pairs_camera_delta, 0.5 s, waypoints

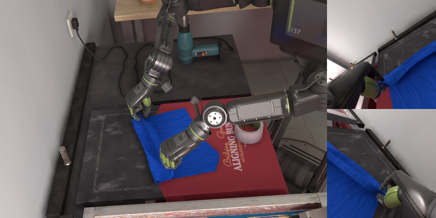R -79 28 1359, 12 73 68, -93 32 -19, 0, tips 16 39 123, 16 57 124, 7 45 62, -10 43 56, -22 42 51. L 23 170 1140, -8 78 62, 95 -12 27, 0, tips 15 -40 123, 16 -57 125, 7 -45 63, -10 -43 56, -22 -42 51. Camera 946, -8 -74 -66

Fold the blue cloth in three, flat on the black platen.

R: position x=+0 y=+0 z=+0 rotation rx=+0.1 ry=-0.2 rz=+0.1 thumb thumb_x=+1 thumb_y=+11 thumb_z=-4 index index_x=+2 index_y=-11 index_z=-4 middle middle_x=+0 middle_y=+0 middle_z=+0 ring ring_x=+0 ring_y=+0 ring_z=+1 little little_x=+0 little_y=+0 little_z=+0 | L: position x=-24 y=+10 z=-3 rotation rx=-1.7 ry=-3.1 rz=+6.9 thumb thumb_x=+1 thumb_y=-11 thumb_z=-4 index index_x=+2 index_y=+12 index_z=-4 middle middle_x=+0 middle_y=+0 middle_z=+0 ring ring_x=+1 ring_y=+1 ring_z=+0 little little_x=+1 little_y=+1 little_z=+1
